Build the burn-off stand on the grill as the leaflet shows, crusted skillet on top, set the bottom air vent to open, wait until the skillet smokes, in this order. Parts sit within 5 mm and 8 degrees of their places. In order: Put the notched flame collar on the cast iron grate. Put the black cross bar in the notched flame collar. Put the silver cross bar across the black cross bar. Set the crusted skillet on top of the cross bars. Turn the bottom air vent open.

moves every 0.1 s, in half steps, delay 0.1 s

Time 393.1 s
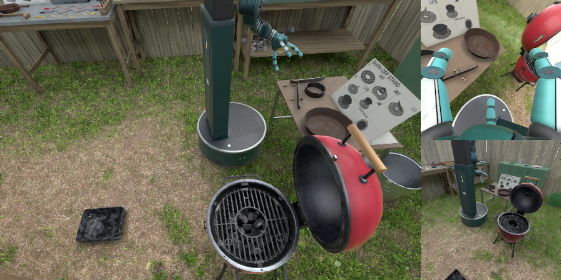C549 R611661532543550425411508455148t500416653i573542653m427542653e548588525

hold
R503500499504504498500t500501500i499500500m501500500
R505498499509510494500
R507498500512516488500
R509498501513520487500
R512498500516524486500
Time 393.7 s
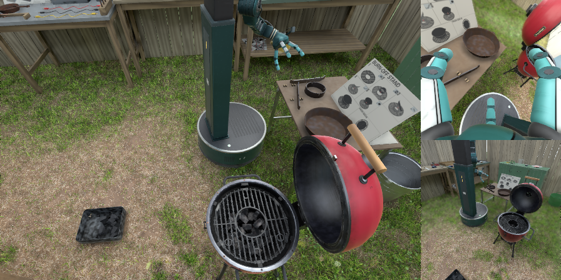C549 R612661532539553425408516464148t500417653i572541653m428541653e547588527

R512498500518526483500
R512496500518526483500
R513496498518524483500
R513496498518524483500
R513496498517526484500
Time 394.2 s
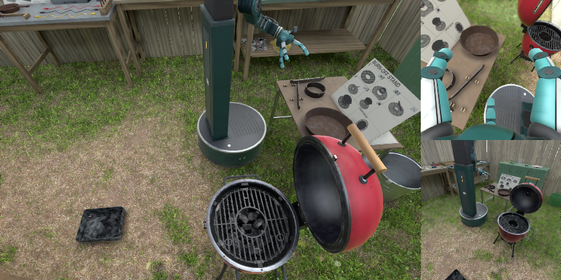C549 R616660531530560426407535491148t500417653i572541653m428541653e548590533

R514496499517526484500
R514494499518526483500
R514492499519524484500
R515492498519524484500
R515492498519524484500
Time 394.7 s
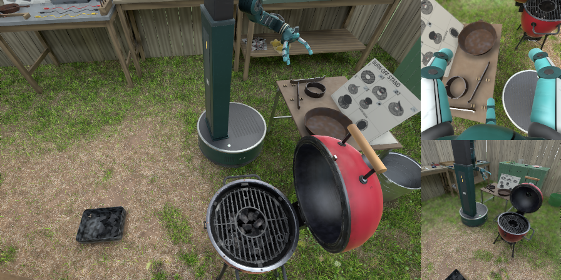C549 R619659531522569431414548520148t500417653i572541653m428541653e550590537

R516492500518524485500
R519492500518524485500
R519490500521524485500
R519488500523524486500
R520488498523522486500
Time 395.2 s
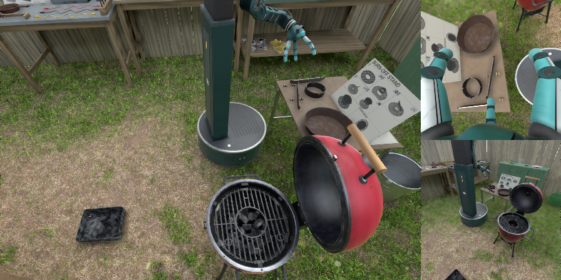C549 R624657531518579441430552548148t500417653i572541653m428541653e552591541

R520486498524520487500
R522484499524520487500
R524484498526520488500
R524482498528518489500
R526480500528514489500
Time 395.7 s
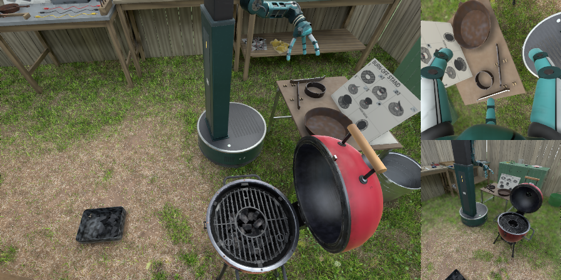C549 R631653531519590460450543575148t500417653i572541653m428541653e552591543

R529478499531512488500
R532474498531510488500
R536468499532506489500
R544462501532500489500
R553454505531494488500
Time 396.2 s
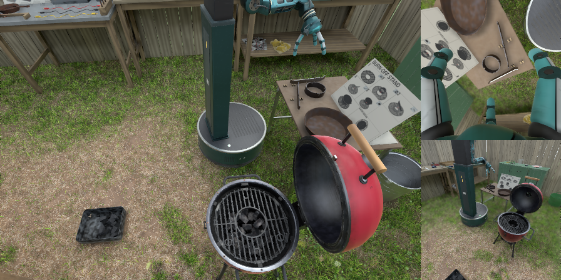C549 R639646532525596485459525588148t500417653i572541653m428541653e552591544

R563442508522488487500
R569432509510482487500
R571428515496478491500
R568428518483476497500
R567430520477476503500
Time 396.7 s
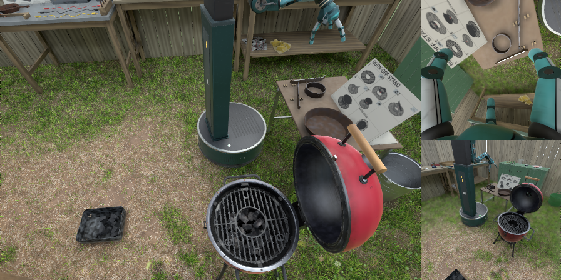C549 R658629535535594499448520583148t500417653i572541653m428541653e562591546

R568428523475478506500
R564432522482482506500
R557438521497482505500
R543452514507486504500
R528468508511490502500
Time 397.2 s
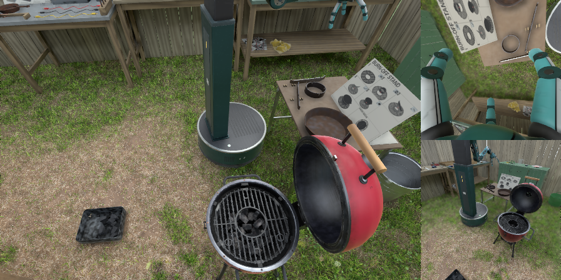C549 R675611541531595493432527568148t500417653i572541653m428541653e583588549

R514484504509494501500
hold
hold
R499500502
R499502502
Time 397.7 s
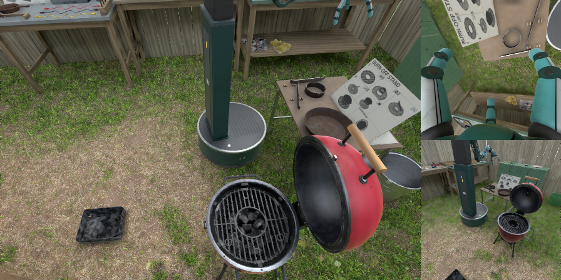C549 R677608542530595499429523567148t500417653i572541653m428541653e588586549

R500508500e498508499
R500514500e498516499
R500520500e500524500
R500526500e500530500
R500534500e500536500
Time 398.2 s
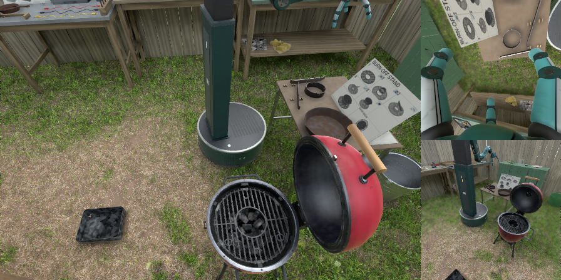C549 R677612542531595499429524567148t500417653i572541653m428541653e588589549

R500540500e498540499
R500546500e496542500
R500552500e494542499
R500548500e496542500
R500542500e498542499
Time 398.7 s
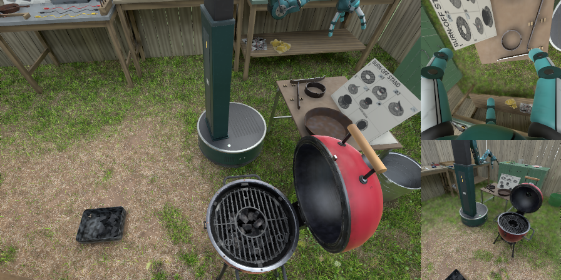C549 R677624542531595499429523567148t500417653i572541653m428541653e587600549

R500538500e500542500
R500542500e498542499
R500540500e500540500
R500540500e500540500
R500540500e498540499
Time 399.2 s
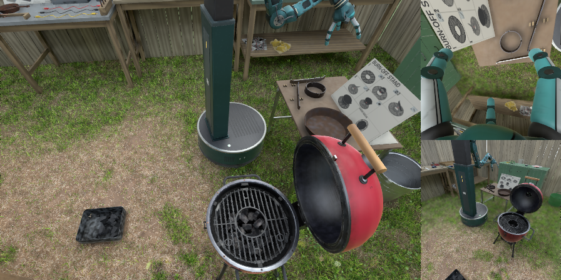C549 R677635542531595499429524567148t500417653i572541653m428541653e587611548

R500540500e498540499
R500538500e500540500
R500536500e500540500
R500538500e500540500
R500542500e498540499
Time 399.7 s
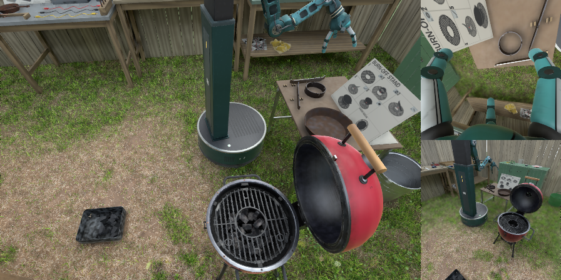C549 R677646542531595499429524567148t500417653i572541653m428541653e587622548

R500542500e498540499
R500540500e500540500
R500538500e500540500
R500538500e500540500
R500536500e500540500
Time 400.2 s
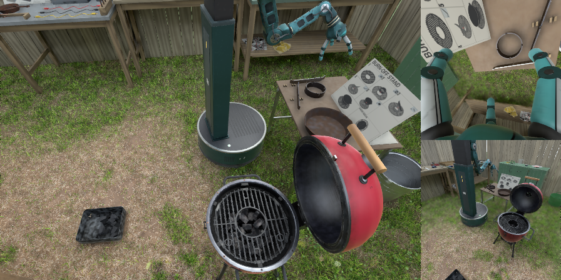C549 R677657542531595499429524567148t500417653i572541653m428541653e587633548

R500540500e500540500
R500540500e500540500
R500538500e500540500
R500540500e500540500
R500542500e498540499
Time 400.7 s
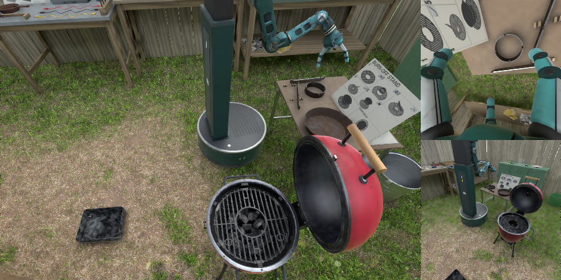C549 R677668542531595499429524567148t500417653i572541653m428541653e587644548

R500540500e498540499
R500538500e500540500
R500538500e500540500
R500538500e500540500
R500538500e500540500
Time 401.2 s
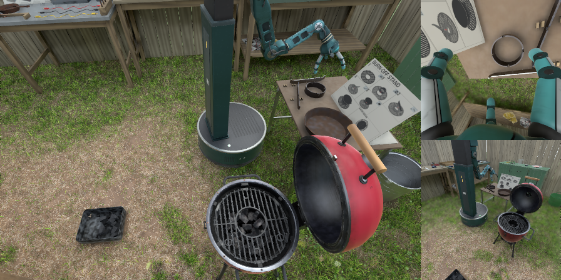C549 R677679542531595499429524567148t500417653i572541653m428541653e587655548

R500538500e500540500
R500540500e498540499
R500540500e498540499
R500540500e500540500
R500538500e500540500
